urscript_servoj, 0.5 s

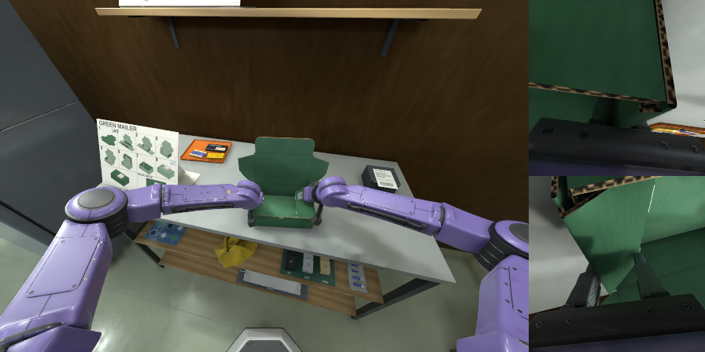R joints 87 53 80 110 -108 -64 88, 586 -169 65, 57 15 -81, -3 99 16, 47. L joints 90 25 72 94 -107 -73 100, 599 52 28, 56 -2 -83, 7 100 2, 13. Torso joints 751. Base. Head 0 44. Camera 130 1 621, 72 0 -69, 0 -100 0
servoj([1.5112, 0.9262, 1.4008, 1.9130, -1.8930, -1.1153, 1.5360]) # right
rq_move(127) # right
servoj([1.5664, 0.4337, 1.2535, 1.6407, -1.8627, -1.2823, 1.7477]) # left
rq_move(218) # left
set_torso([0.751])
set_base([0.000, 0.000, 0.0000])
set_head([0.0015, 0.7668])

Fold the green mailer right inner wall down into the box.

servoj([1.4944, 0.8697, 1.3803, 1.8983, -1.9343, -1.2674, 1.6731]) # right
rq_move(182) # right
servoj([1.5589, 0.4175, 1.2422, 1.6312, -1.8880, -1.2907, 1.7703]) # left
rq_move(233) # left
set_torso([0.750])
set_base([0.000, 0.000, 0.0005])
